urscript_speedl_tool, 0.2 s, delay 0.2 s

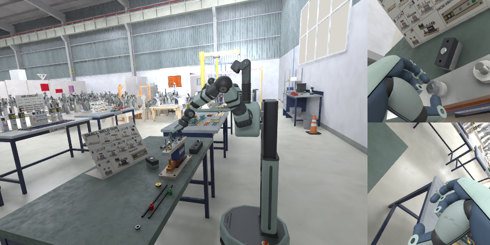R 132 203 1910, 0 100 0, -87 0 49, 26, tips 13 13 91, 13 66 91, 5 37 62, -8 34 55. L -71 348 1176, 0 100 0, 99 0 12, 14, tips 14 -21 90, 14 -58 92, 5 -36 62, -9 -34 55. Base. Camera 518, -1 19 98, 100 6 0

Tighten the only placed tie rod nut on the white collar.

speedl(in_tool([0.000, 0.000, 0.000, 0.00, 0.00, 0.00]), a=5) # right
rq_move(173) # right
set_thumb([0.000, 0.000, 0.000]) # right
set_index([0.000, 0.000, 0.000]) # right
set_middle([0.000, 0.000, 0.000]) # right
set_ring([0.000, 0.000, 0.000]) # right
speedl(in_tool([0.002, -0.001, -0.005, 0.02, -0.02, -2.03]), a=5) # left
rq_move(210) # left
set_thumb([0.000, 0.000, 0.000]) # left
set_index([0.000, 0.000, 0.000]) # left
set_middle([0.000, 0.000, 0.000]) # left
set_ring([0.000, 0.000, 0.000]) # left
set_base([0.000, 0.000, 0.00])
